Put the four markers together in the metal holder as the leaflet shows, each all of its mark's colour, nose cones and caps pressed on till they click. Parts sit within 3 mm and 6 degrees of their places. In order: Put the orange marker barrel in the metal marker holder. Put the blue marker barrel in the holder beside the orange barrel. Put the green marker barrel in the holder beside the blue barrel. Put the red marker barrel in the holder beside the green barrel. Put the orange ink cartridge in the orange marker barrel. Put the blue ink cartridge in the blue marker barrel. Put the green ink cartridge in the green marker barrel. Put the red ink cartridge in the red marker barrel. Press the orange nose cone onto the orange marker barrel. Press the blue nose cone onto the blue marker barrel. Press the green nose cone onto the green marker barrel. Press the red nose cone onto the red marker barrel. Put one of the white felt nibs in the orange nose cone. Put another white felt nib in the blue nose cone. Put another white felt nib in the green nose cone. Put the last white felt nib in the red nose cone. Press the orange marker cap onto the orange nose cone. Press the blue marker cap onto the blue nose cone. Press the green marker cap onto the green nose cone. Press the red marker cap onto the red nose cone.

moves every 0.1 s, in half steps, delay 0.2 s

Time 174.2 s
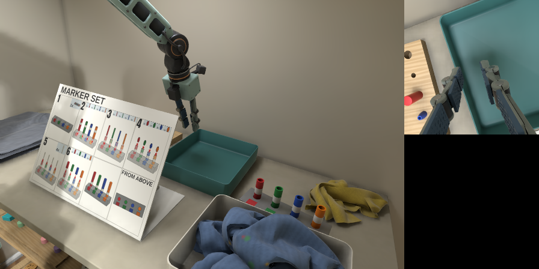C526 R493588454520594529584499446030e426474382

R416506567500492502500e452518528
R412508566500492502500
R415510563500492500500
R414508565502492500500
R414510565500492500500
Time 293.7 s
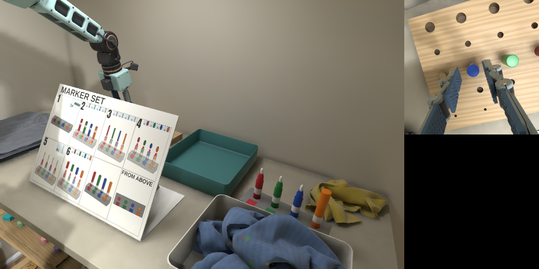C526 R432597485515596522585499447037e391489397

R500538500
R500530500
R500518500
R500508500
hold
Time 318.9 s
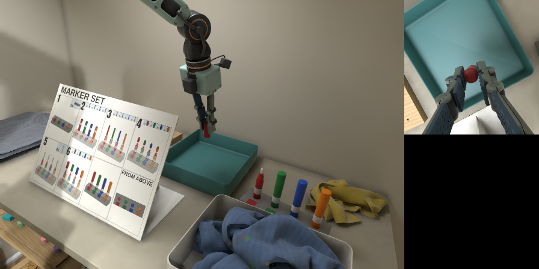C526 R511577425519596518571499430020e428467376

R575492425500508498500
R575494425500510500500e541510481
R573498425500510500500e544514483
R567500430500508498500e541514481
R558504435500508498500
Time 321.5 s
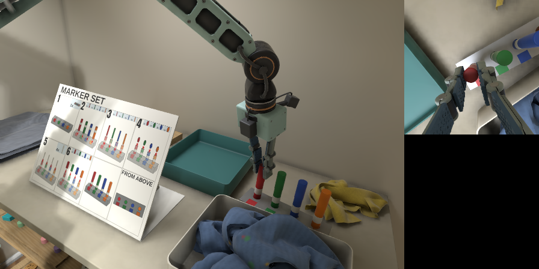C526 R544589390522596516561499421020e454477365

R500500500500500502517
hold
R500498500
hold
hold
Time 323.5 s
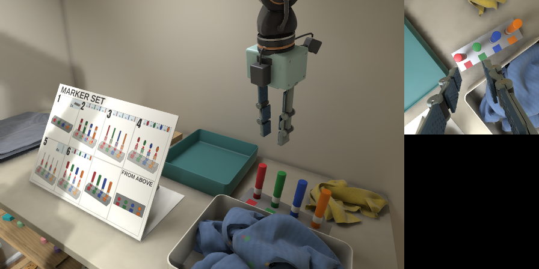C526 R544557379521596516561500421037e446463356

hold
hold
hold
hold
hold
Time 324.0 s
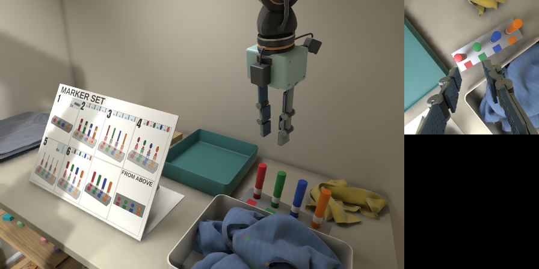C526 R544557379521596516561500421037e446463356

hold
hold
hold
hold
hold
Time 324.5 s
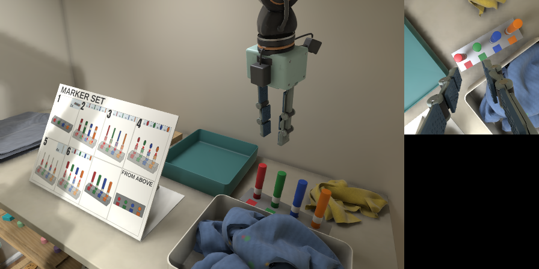C526 R544557379521596516561500421037e446463356

done
